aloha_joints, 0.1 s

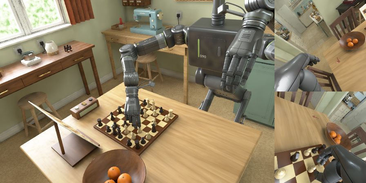R joints 79 44 -82 94 70 -51 12, 562 -144 824, 0 0 -100, 77 64 0, 23, tips 15 28 124, 23 66 125, 6 66 125, -10 40 65, -22 39 59. L joints 106 45 -52 93 71 -108 39, 520 262 1179, 0 0 -100, -100 0 0, 96, tips 15 12 123, 21 -106 124, 4 -106 125, -13 -107 122, -28 -104 102. Torso joints 231. Base. Camera 1093 433 1496, -59 -61 -53, -66 74 -12
[1.848, 0.782, -0.911, 1.621, 1.243, -1.885, 0.678, 1.00, 0.015, 0.012, 0.123, 0.021, -0.106, 0.124, 0.004, -0.106, 0.125, -0.013, -0.107, 0.122, -0.028, -0.104, 0.102, 1.378, 0.775, -1.426, 1.644, 1.228, -0.890, 0.216, 0.24, 0.015, 0.028, 0.124, 0.023, 0.066, 0.125, 0.006, 0.066, 0.125, -0.010, 0.040, 0.065, -0.022, 0.039, 0.059, 0.231, 0.000, 0.000, 0.000]

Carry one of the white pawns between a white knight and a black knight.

[1.848, 0.782, -0.911, 1.622, 1.244, -1.885, 0.678, 1.00, 0.015, 0.012, 0.123, 0.021, -0.106, 0.124, 0.004, -0.106, 0.125, -0.013, -0.107, 0.122, -0.028, -0.104, 0.102, 1.365, 0.768, -1.428, 1.639, 1.221, -0.873, 0.211, 0.24, 0.015, 0.028, 0.124, 0.023, 0.066, 0.125, 0.006, 0.066, 0.125, -0.010, 0.040, 0.066, -0.021, 0.039, 0.059, 0.231, 0.000, 0.000, 0.000]
